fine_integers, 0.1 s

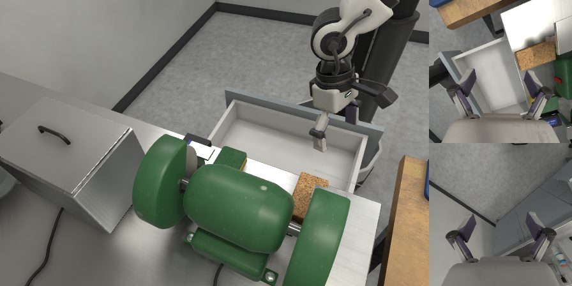R 564 -247 1178, 0 0 -100, 0 100 0, 96. L 443 525 1027, -10 25 -96, 92 38 0, 93. Camera 755 841 1521, -11 -62 -78, -95 30 -11
56368,-24715,117844,0,-31410,44,9600,44276,52480,102655,-16184,-24166,-2190,9300

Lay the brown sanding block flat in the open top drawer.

56372,-24713,117836,0,-31417,20,9600,45007,52973,101915,-18071,-22580,-2818,9300
